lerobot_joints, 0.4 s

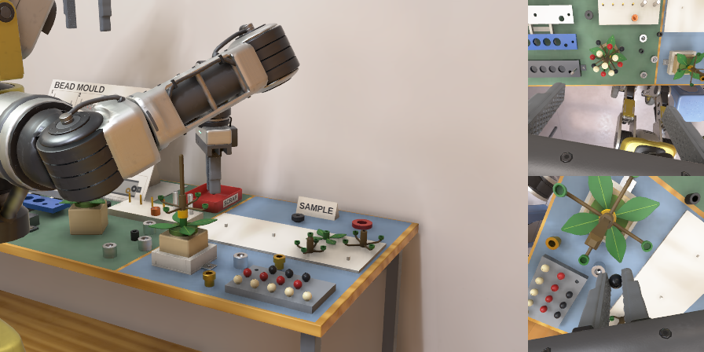R joints 112 13 -112 86 -67 76 -83, 458 -21 148, 0 0 -100, 52 85 0, 14. L joints 153 40 -124 76 132 -113 31, 400 280 442, 0 0 -100, 0 -100 0, 110. Torso joints 351. Base. Camera -400 -930 527, 71 65 -28, 67 -74 0
{"right_j1.pos": 111.7, "right_j2.pos": 12.8, "right_j3.pos": -112.2, "right_j4.pos": 85.6, "right_j5.pos": -66.8, "right_j6.pos": 75.7, "right_j7.pos": -82.8, "right_grip.pos": 13, "left_j1.pos": 153.4, "left_j2.pos": 39.7, "left_j3.pos": -123.7, "left_j4.pos": 76.2, "left_j5.pos": 131.6, "left_j6.pos": -112.5, "left_j7.pos": 30.5, "left_grip.pos": 100, "t1.pos": 351.0, "forward.pos": 0.0, "left.pos": 0.0, "turn_left.pos": 0.0}

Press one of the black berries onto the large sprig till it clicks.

{"right_j1.pos": 110.5, "right_j2.pos": 4.7, "right_j3.pos": -110.0, "right_j4.pos": 77.9, "right_j5.pos": -65.6, "right_j6.pos": 77.7, "right_j7.pos": -81.7, "right_grip.pos": 7, "left_j1.pos": 153.4, "left_j2.pos": 39.7, "left_j3.pos": -123.7, "left_j4.pos": 76.3, "left_j5.pos": 131.7, "left_j6.pos": -112.5, "left_j7.pos": 30.6, "left_grip.pos": 100, "t1.pos": 351.0, "forward.pos": 0.1, "left.pos": 0.1, "turn_left.pos": 0.0}
